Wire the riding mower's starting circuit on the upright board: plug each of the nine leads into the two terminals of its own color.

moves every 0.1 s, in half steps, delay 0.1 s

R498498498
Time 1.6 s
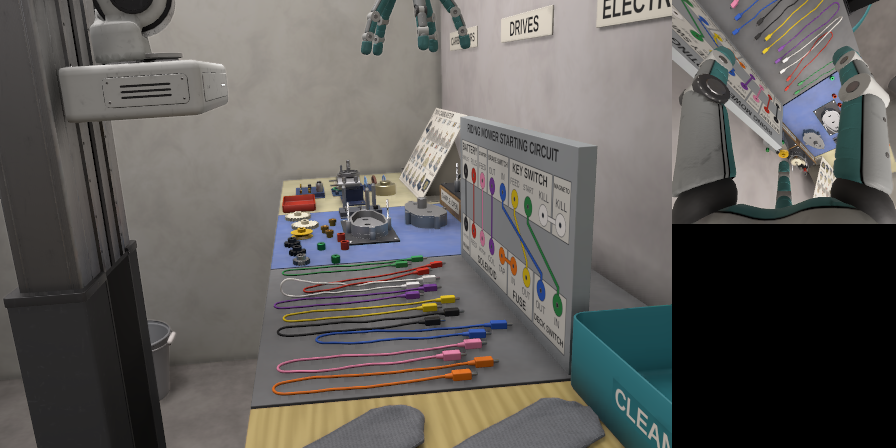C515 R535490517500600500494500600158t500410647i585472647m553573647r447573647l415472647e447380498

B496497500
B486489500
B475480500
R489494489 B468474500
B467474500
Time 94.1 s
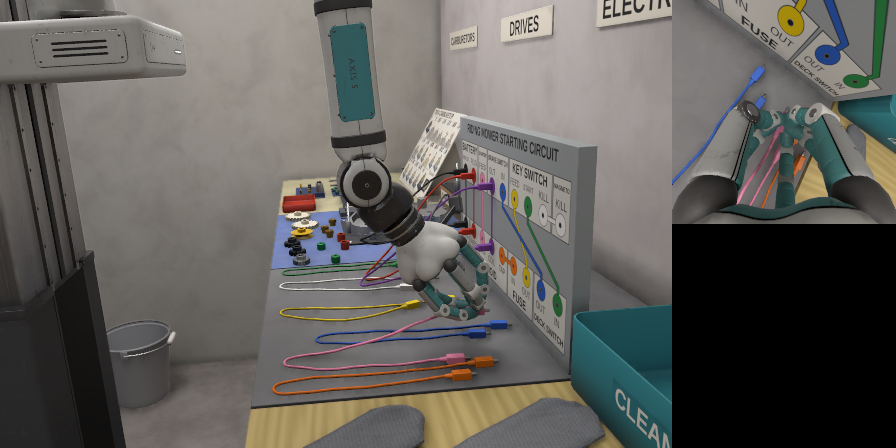C515 R545586450561579503480519404006t500490641i508497641m505507641r496513643l488491643e491436453

R418482496504500498500
R404480497504500498500
R401478507504500498500t500509494i485505490m491487489r509481486l518512486
R407474519504500498500t500512492i483506487m489485486r511479483l521513483
R414470535504500498500t500514491i480507484m487482484r512476480l523514480
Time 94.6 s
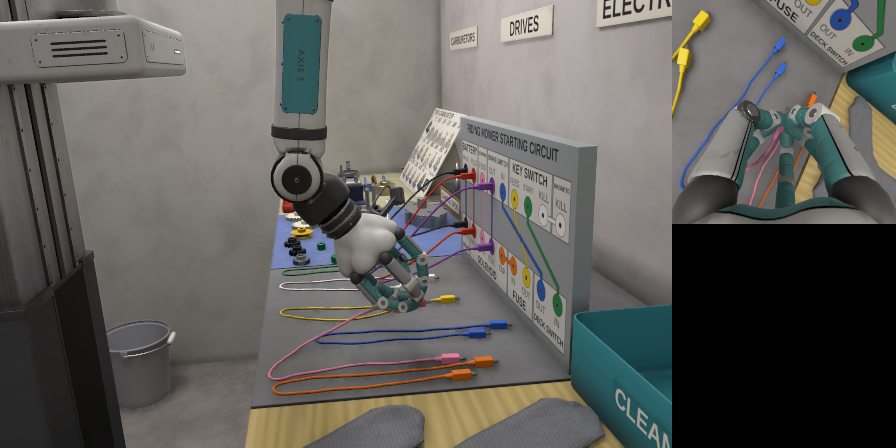C515 R519580451563578506480523405006t500490641i508497641m505507641r496513643l488491643e486430445

R419468550504502498500
R423466558504500498500t500513491
R429466562504500498500
R450466569504500498500
R472466581504500498500
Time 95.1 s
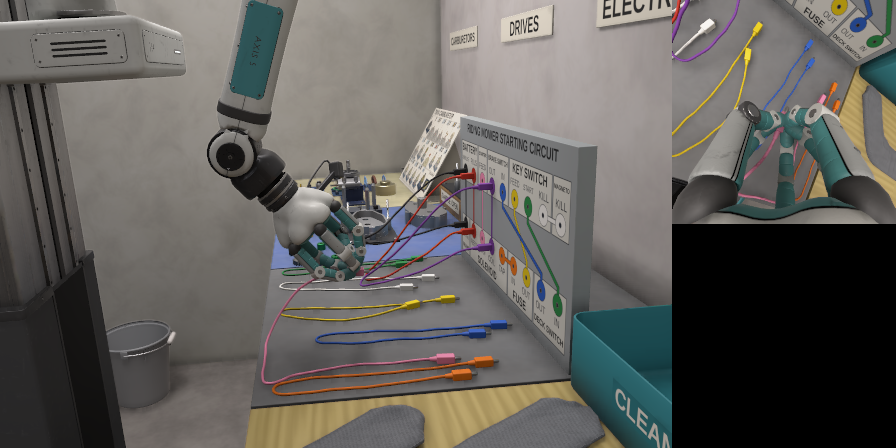C515 R500571467564577508480527406005t500491641i508497640m505507641r496512643l489491643e488425453

R489466590504500498500t500511492i483506487m489485486r510479483l521513483
R499466594504500498500t500506496i488504492m493490491r507484489l515510489
R505466596504500498500
R505466596504500498500
R505468594504500498500
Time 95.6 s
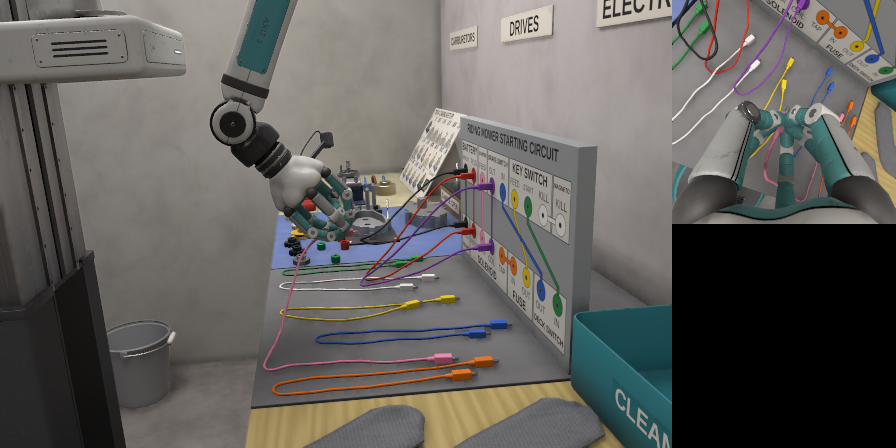C515 R499562493565575511480531407006t500490642i508497641m505507641r496513643l488491643e488417490

R511468591504500498500r507483488
R530466576504500498500
R551468557506500498500
R572470538
R589470527504500498500
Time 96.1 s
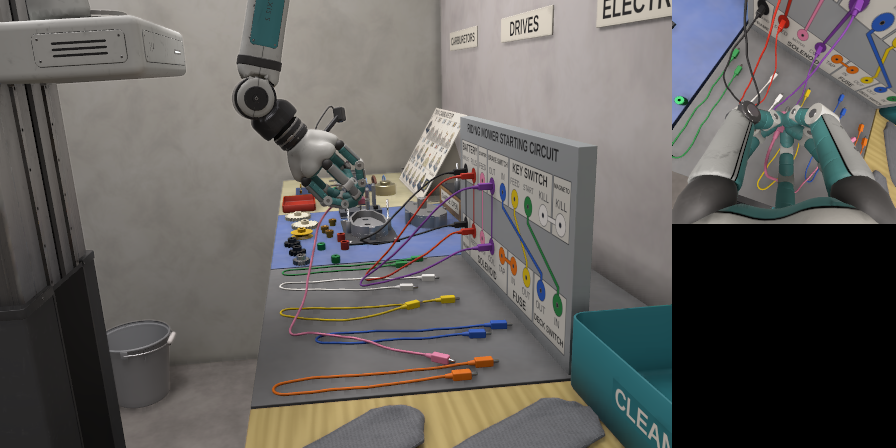C515 R510553513566574514480534408006t500490642i508497641m505507641r496513643l488491643e478406507

R595470523504500498500
R593470523504500498500
R589478521504500498500
R581494516506500498500
R566526510
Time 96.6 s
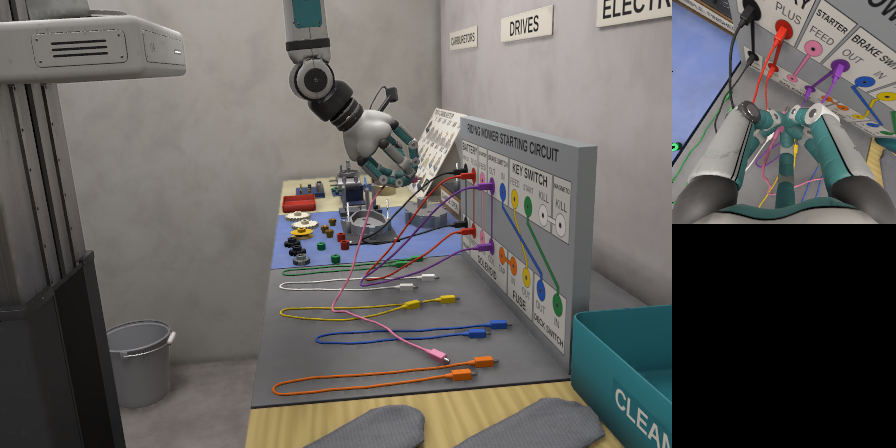C515 R536548519567573516480539410006t500490642i508497641m505507641r496513643l488491643e477402503

R552558505504500498500t500509494i485505489m491487489r509481485l518512486
R542580500504500498500t500510493i484506488m490486488r510480484l519512485
R536590498504500498500t500512491i481506485m488483485r512477481l522513482
R534590496504502496500t500513491i480507484m487482484r512476480l523514481
R534584498504502496500t500514491i479507484m487482483l524514480
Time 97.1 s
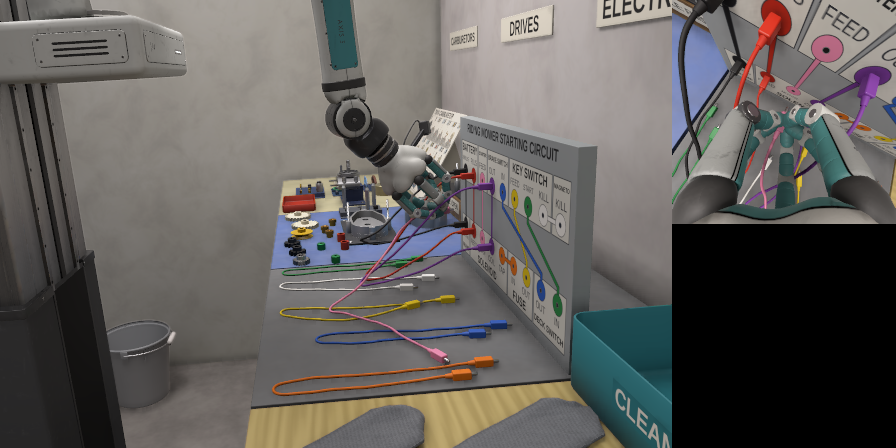C515 R549570520568571518480542411005t500490641i508497640m505507641r496512643l489491643e488425503

R538562498504500498500r512476480
R540538498
R532516498
R518502499t500512492i482506486m488484486r511478483l522513483
R506496498t500510494i484505489m490486489r509480486l519512486
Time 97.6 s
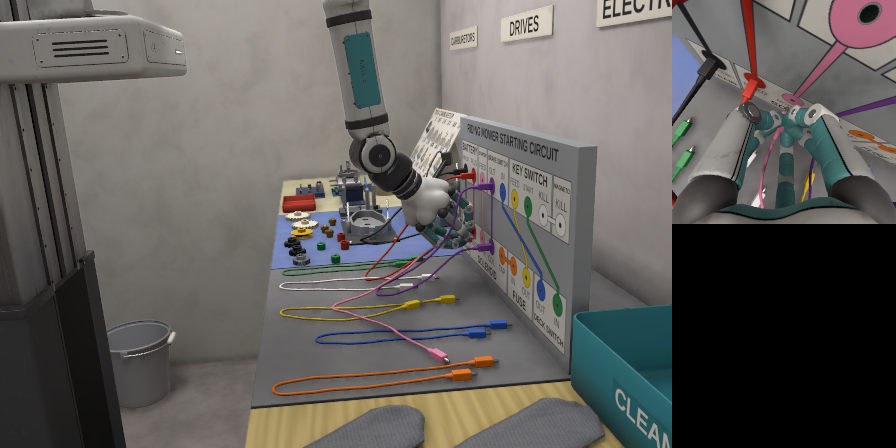C515 R558580521568570520480544412005t500491642i508497641m505507641r496512643l489491643e491436502

Rt500508495i487504491m492488491r508482488l516511488
R500498498
Rm491488490l517511488
hold
hold
hold
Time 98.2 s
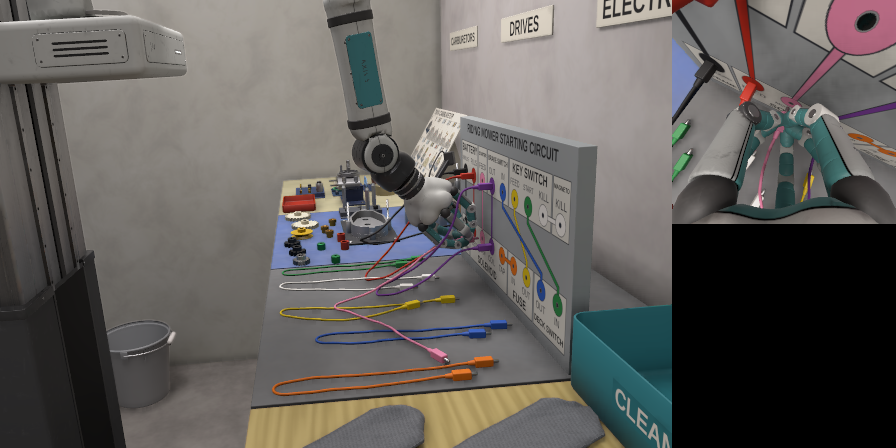C515 R558580521568570520480544412005t500490642i508497641m505507642r496513644l488492644e491437501

hold
R500496498500502500500t500508495i487505491
R502496498500506498500
R506496498
R506498498m492488491r508482488l516511488
R508498498
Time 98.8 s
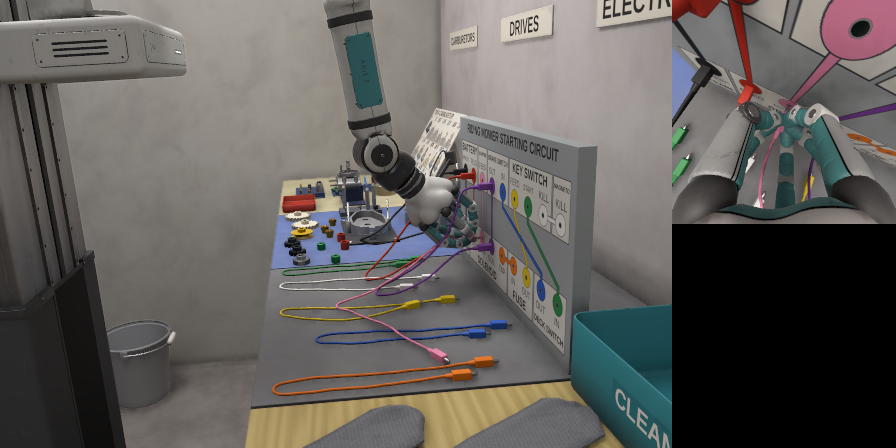C515 R560579521569570518478544413006t500490642i508497641m505507642r496513644l488492644e491437502

R506498498
Ri487504492
Rt500510494i485505489m491486488r510480485l519511486
Rt500512492i482506487m489484486r511478483l521512484
Rt500514491i480507484m488482484r512476480l523513481
Rt500517488i476508480m485479480r515473476l527515477
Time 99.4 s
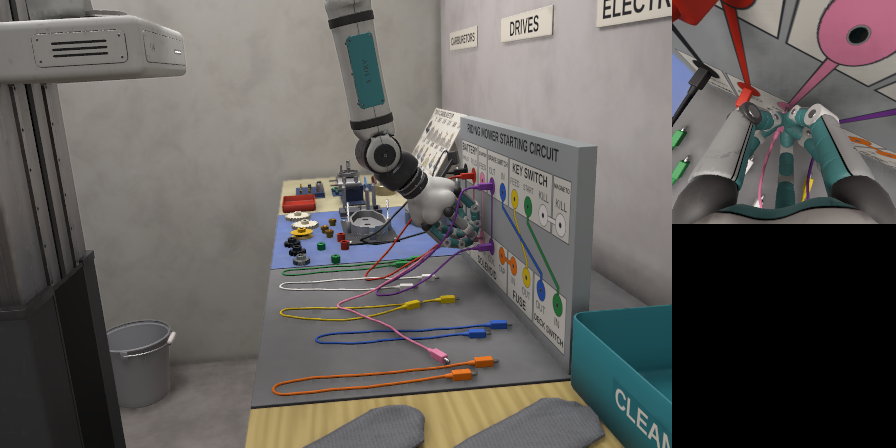C515 R560579521569570518478544413005t500491642i508497641m505507642r496513644l488492644e491437502

R504498500t500521484i471510473m482474472r518468468l533517469
R506498500500500498500t500522482i470510471m481473470r519467466l533517467
R508498498500500496500l533517467
R510498499502502494500
R512496501502502494500
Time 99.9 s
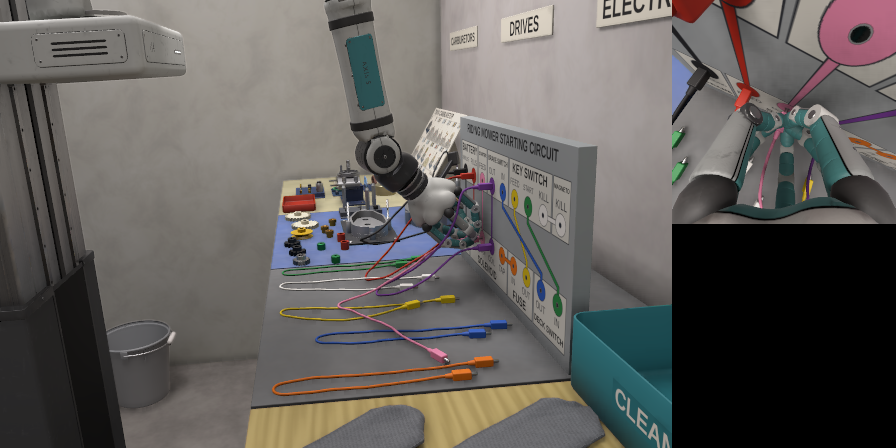C515 R561580521571569518479544413003t500492641i507498641m505507642r496512643l489492643e492438502

R512496501500500494500t500521483
R516498501500500494500
R518498501
R520496501
R522496501
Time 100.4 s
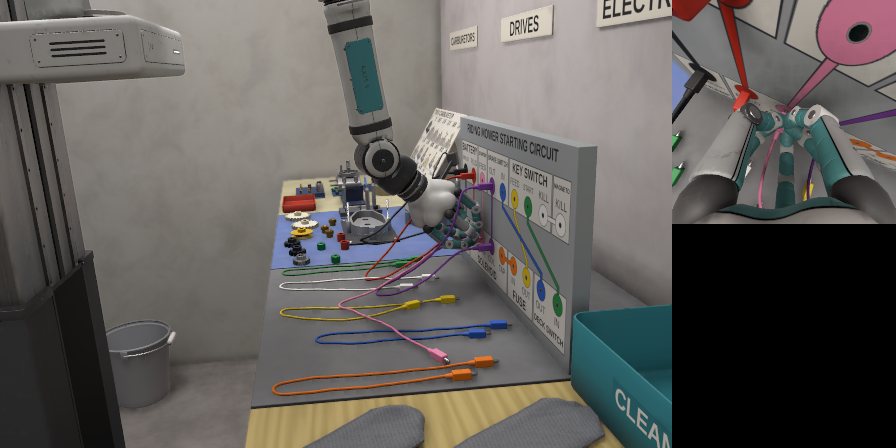C515 R562580521572567517479545413003t500492641i507498641m504507642r496512644l489492643e492440502

R522498501
R518496501500500496500l533518467
R514496501501502490500
R510494501501504486500
R508494500
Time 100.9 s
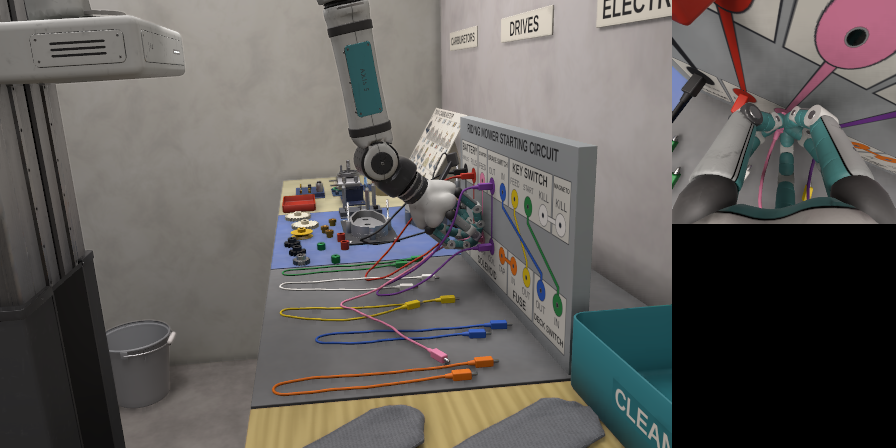C515 R563580521576563516480546413003t500493641i507498641m504507642r496512644l489492643e492441503

R506494498502500494500
hold
hold
R502494500i471509472r519468467l533517468
R498492500t500512491i480506483m487481482r513476479l524513479
Rt500495500i500499498m500499497r500494495l504505495
